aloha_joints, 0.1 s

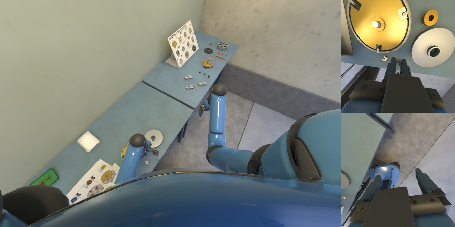R joints 15 11 104 0 -115 -15, 475 -324 179, 0 0 -100, 0 -100 0, 94. L joints -24 -16 115 0 -98 70, 314 111 78, 0 -1 -100, 72 -69 1, 17. Torso joints 845. Base. Camera 97 -11 895, 50 -8 -86, -17 -99 0
[-0.415, -0.281, 2.002, 0.004, -1.716, 1.221, 0.18, 0.267, 0.192, 1.821, 0.000, -2.010, -0.267, 1.00, 0.845, 0.000, 0.000, 0.000]

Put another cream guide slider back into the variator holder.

[-0.332, -0.316, 2.121, 0.002, -1.807, 1.139, 0.08, 0.267, 0.193, 1.821, 0.000, -2.011, -0.267, 1.00, 0.845, 0.000, 0.000, 0.000]
